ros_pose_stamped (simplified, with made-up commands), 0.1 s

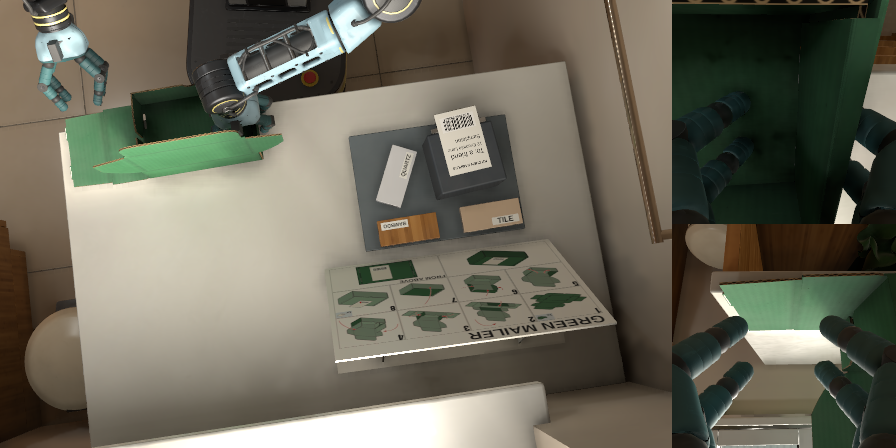R 388 -262 871, 70 14 -70, -20 98 1, 47, tips 19 -31 131, 19 32 131, -19 31 131, -19 -31 131. L 412 31 820, -1 7 -100, -20 98 7, 45, tips 19 31 131, 19 -30 131, -19 -31 131, -19 31 131. Base. Camera 752 208 2134, -12 0 -99, -3 100 0
right_pose: {position: {x: 0.3879, y: -0.2615, z: 0.8709}, orientation: {x: -0.090, y: 0.916, z: 0.041, w: 0.388}}
right_gripper: {position: 0.0468}
right_thumb: {thumb_x: 0.0188, thumb_y: -0.0315, thumb_z: 0.1308}
right_index: {index_x: 0.0186, index_y: 0.0315, index_z: 0.1308}
right_middle: {middle_x: -0.0186, middle_y: 0.0308, middle_z: 0.1313}
right_ring: {ring_x: -0.0186, ring_y: -0.0313, ring_z: 0.1311}
left_pose: {position: {x: 0.4117, y: 0.0306, z: 0.8198}, orientation: {x: 0.098, y: -0.994, z: -0.037, w: 0.003}}
left_gripper: {position: 0.0455}
left_thumb: {thumb_x: 0.0186, thumb_y: 0.0315, thumb_z: 0.1306}
left_index: {index_x: 0.0186, index_y: -0.0302, index_z: 0.1310}
left_middle: {middle_x: -0.0186, middle_y: -0.0307, middle_z: 0.1310}
left_ring: {ring_x: -0.0186, ring_y: 0.0313, ring_z: 0.1314}
base: {forward: 0.0000, left: 0.0000, turn_left: 0.000}

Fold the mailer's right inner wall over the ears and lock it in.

right_pose: {position: {x: 0.3724, y: -0.2871, z: 0.8403}, orientation: {x: -0.087, y: 0.875, z: 0.048, w: 0.473}}
right_gripper: {position: 0.0465}
right_thumb: {thumb_x: 0.0188, thumb_y: -0.0317, thumb_z: 0.1309}
right_index: {index_x: 0.0186, index_y: 0.0318, index_z: 0.1311}
right_middle: {middle_x: -0.0186, middle_y: 0.0316, middle_z: 0.1310}
right_ring: {ring_x: -0.0186, ring_y: -0.0313, ring_z: 0.1314}
left_pose: {position: {x: 0.4120, y: 0.0317, z: 0.8128}, orientation: {x: 0.100, y: -0.994, z: -0.046, w: 0.004}}
left_gripper: {position: 0.0541}
left_thumb: {thumb_x: 0.0186, thumb_y: 0.0318, thumb_z: 0.1308}
left_index: {index_x: 0.0186, index_y: -0.0396, index_z: 0.1320}
left_middle: {middle_x: -0.0186, middle_y: -0.0356, middle_z: 0.1321}
left_ring: {ring_x: -0.0186, ring_y: 0.0312, ring_z: 0.1314}
base: {forward: -0.0001, left: 0.0000, turn_left: 0.000}
